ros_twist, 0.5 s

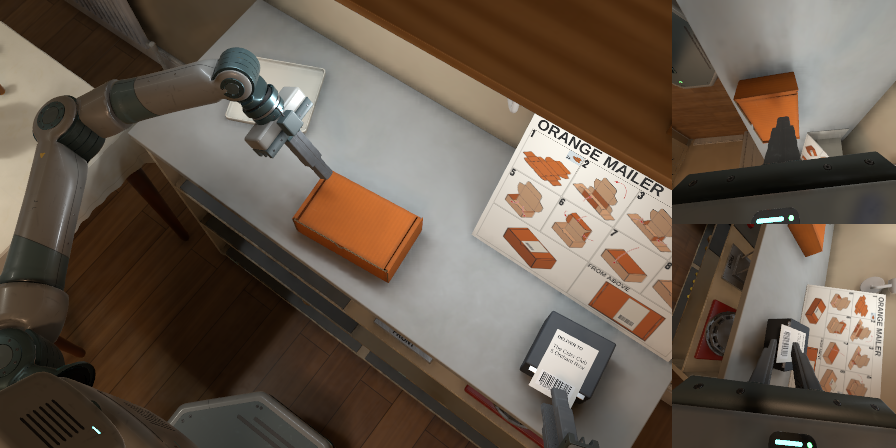R 541 -463 96, 71 41 -58, 61 5 79, 28. L 658 105 130, 4 -57 -82, 100 7 0, 0. Base. Camera 263 -349 1263, 26 30 -92, 60 -80 -9

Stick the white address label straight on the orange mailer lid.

right_twist: {linear: {x: 0.023, y: 0.011, z: -0.009}, angular: {x: 0.00, y: 0.00, z: 0.00}}
right_gripper: {position: 0.028}
left_twist: {linear: {x: 0.000, y: 0.000, z: 0.000}, angular: {x: 0.00, y: 0.00, z: 0.00}}
left_gripper: {position: 0.000}
cmd_vel: {linear: {x: 0.000, y: 0.000}, angular: {z: 0.000}}
